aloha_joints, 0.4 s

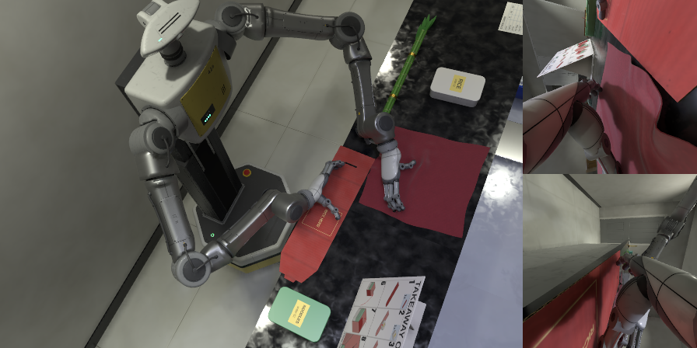R joints 38 50 -67 120 32 -23 -38, 578 -38 1, 73 30 -62, -33 94 7, 104, tips 6 -39 114, 28 142 112, 7 143 112, -12 143 108. L joints 63 42 -88 86 11 -15 15, 768 64 -5, 71 2 -71, -9 99 -6, 104, tips 6 40 114, 25 -143 111, 7 -143 112, -11 -143 108. Torso joints 903. Base. Camera 846 -624 1451, -34 33 -88, 88 45 -17
[1.097, 0.741, -1.531, 1.496, 0.200, -0.269, 0.260, 1.00, 0.006, 0.040, 0.114, 0.025, -0.143, 0.111, 0.007, -0.143, 0.112, -0.011, -0.143, 0.108, 0.658, 0.875, -1.177, 2.086, 0.551, -0.396, -0.656, 1.00, 0.006, -0.039, 0.114, 0.028, 0.142, 0.112, 0.007, 0.143, 0.112, -0.012, 0.143, 0.108, 0.903, 0.000, 0.000, 0.000]

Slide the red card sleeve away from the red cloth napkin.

[1.088, 0.734, -1.530, 1.482, 0.195, -0.265, 0.257, 1.00, 0.006, 0.038, 0.116, 0.030, -0.139, 0.114, 0.007, -0.142, 0.112, -0.011, -0.143, 0.108, 0.599, 0.862, -1.074, 2.128, 0.455, -0.525, -0.560, 1.00, 0.006, -0.038, 0.114, 0.032, 0.141, 0.113, 0.007, 0.143, 0.113, -0.011, 0.143, 0.108, 0.902, 0.000, 0.000, 0.000]
